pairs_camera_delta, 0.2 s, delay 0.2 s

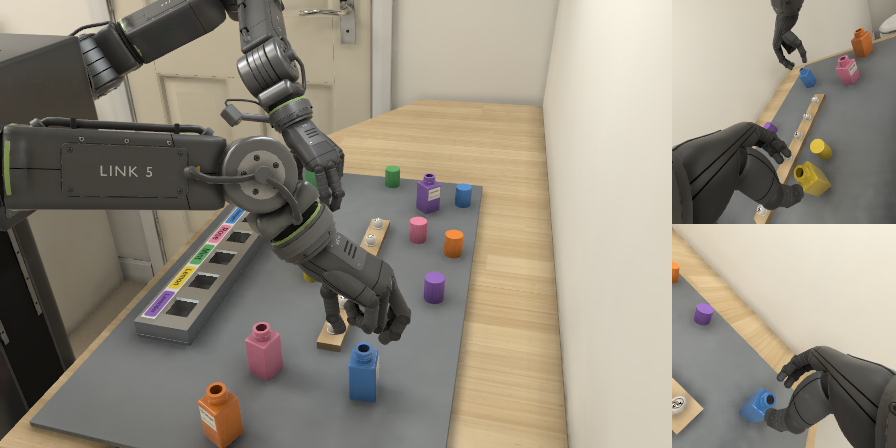R 27 108 601, 2 86 51, 98 8 -17, 35, tips 13 17 104, 20 64 106, 5 64 105, -8 34 55, -18 33 50. L -32 -31 841, 3 86 51, -70 -35 62, 35, tips 13 -17 104, 20 -64 106, 5 -64 105, -9 -34 55, -18 -33 50. Base. Camera 499, -3 -86 -51

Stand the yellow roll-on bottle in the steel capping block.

R: position x=+3 y=+4 z=+2 rotation rx=-0.1 ry=+0.3 rz=-0.2 grip=+5 thumb thumb_x=+0 thumb_y=-3 thumb_z=+0 index index_x=+0 index_y=+2 index_z=+0 middle middle_x=+0 middle_y=+2 middle_z=+0 ring ring_x=+0 ring_y=+0 ring_z=+0 little little_x=+0 little_y=+0 little_z=+0 | L: position x=+0 y=+6 z=+0 rotation rx=-0.2 ry=+0.5 rz=+0.3 grip=+5 thumb thumb_x=+0 thumb_y=+3 thumb_z=+0 index index_x=+0 index_y=-2 index_z=+0 middle middle_x=+0 middle_y=-2 middle_z=+0 ring ring_x=+0 ring_y=+0 ring_z=+1 little little_x=+0 little_y=+0 little_z=+0
